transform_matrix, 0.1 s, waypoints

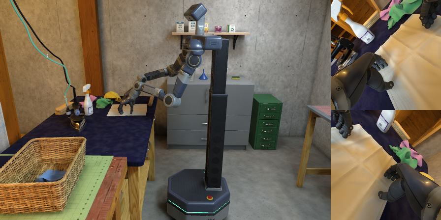R 574 -205 875, -1 0 -100, 97 25 -1, 51, tips 15 14 124, 21 79 126, 4 80 125, -13 80 122, -28 83 110. L 559 9 875, -1 0 -100, -99 11 1, 52, tips 15 -14 124, 21 -80 125, 4 -81 125, -12 -81 121, -28 -83 109. Base. Camera 203 1842 1511, 3 -95 -32, -100 -3 0
right matrix: -0.248 0.969 -0.005 0.574 0.969 0.248 -0.002 -0.205 -0.001 -0.006 -1.000 0.875; gripper: 0.051; thumb: 0.015 0.014 0.124; index: 0.021 0.079 0.126; middle: 0.004 0.080 0.125; ring: -0.013 0.080 0.122; little: -0.028 0.083 0.110
left matrix: -0.105 -0.994 -0.010 0.559 -0.994 0.105 0.000 0.009 0.001 0.010 -1.000 0.875; gripper: 0.052; thumb: 0.015 -0.014 0.124; index: 0.021 -0.080 0.125; middle: 0.004 -0.081 0.125; ring: -0.012 -0.081 0.121; little: -0.028 -0.083 0.109
base: 0.000 0.000 0.000

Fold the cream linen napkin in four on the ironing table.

right matrix: -0.238 0.971 0.001 0.573 0.971 0.238 0.004 -0.206 0.003 0.002 -1.000 0.871; index: 0.021 0.080 0.126
left matrix: -0.105 -0.994 -0.015 0.560 -0.994 0.105 0.001 0.009 0.000 0.015 -1.000 0.871; index: 0.021 -0.078 0.125; ring: -0.012 -0.080 0.121; little: -0.028 -0.082 0.109
